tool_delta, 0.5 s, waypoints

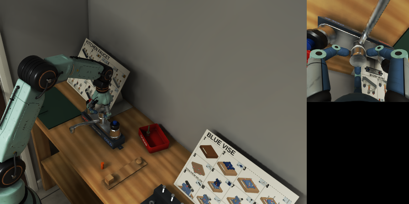R -147 1006 1103, 0 100 0, -58 0 82, 46, tips 0 -31 133, 27 15 132, -27 15 133. Base. Camera 1125, 7 63 77, 99 -11 0

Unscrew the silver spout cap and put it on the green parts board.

R500500500500500628499t500500500i500500500m500500500 B500500500
